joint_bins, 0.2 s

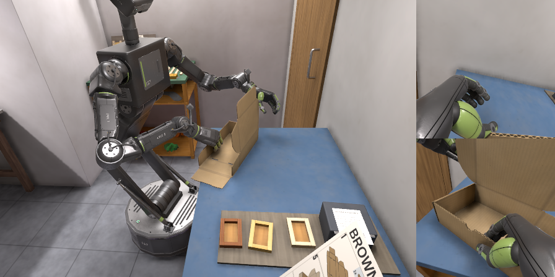R joints 35 46 -65 121 28 -47 72, 401 -39 39, -7 51 -86, 98 21 4, 0, tips 23 47 122, 20 58 125, 5 55 124, -13 50 120, -28 54 109. L joints 30 32 -29 100 27 -47 85, 613 151 143, 42 -72 -55, -87 -50 0, 40, tips 14 -20 124, 21 -75 125, 4 -75 125, -13 -76 122, -27 -78 109. Torso joints 425. Base. Camera 801 -939 694, -36 76 -54, 92 39 -6

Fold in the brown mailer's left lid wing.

128 128 128 128 128 128 128 0 128 128 128 128 128 128 128 128 128 128 128 128 128 128 128 118 135 129 145 133 127 127 112 128 129 128 128 128 128 128 128 128 128 128 128 128 128 128 128 128 128 128
